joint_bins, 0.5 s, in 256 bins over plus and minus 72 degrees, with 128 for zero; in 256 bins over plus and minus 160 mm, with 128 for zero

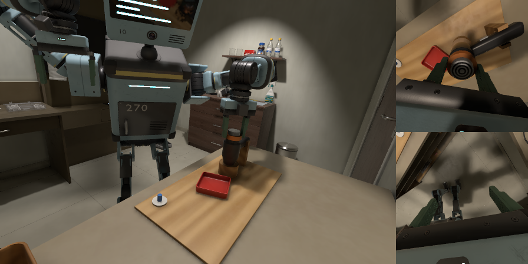R joints 20 134 39 124 138 -83 50, 349 -255 308, 0 0 -100, 0 -100 0, 110. L joints 145 51 -107 111 -75 87 49, 477 247 166, 0 0 -100, 15 99 0, 58. Torso joints 362. Base. Camera 1013 -116 375, -87 37 -32, 36 93 9

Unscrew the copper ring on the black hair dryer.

128 128 128 128 128 128 128 255 133 127 122 128 130 125 225 112 129 128 128 128
